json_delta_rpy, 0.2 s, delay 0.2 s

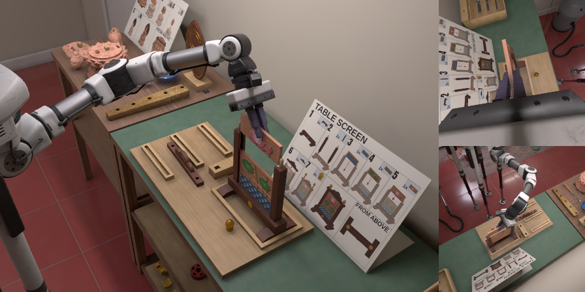R 640 -513 315, -24 -54 -81, -91 42 0, 8. Base. Camera -207 -950 1043, 64 43 -63, 56 -83 0

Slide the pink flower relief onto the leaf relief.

{"arm": {"position": {"x": -0.3, "y": -0.2, "z": -1.1}, "grip": 0.00}}
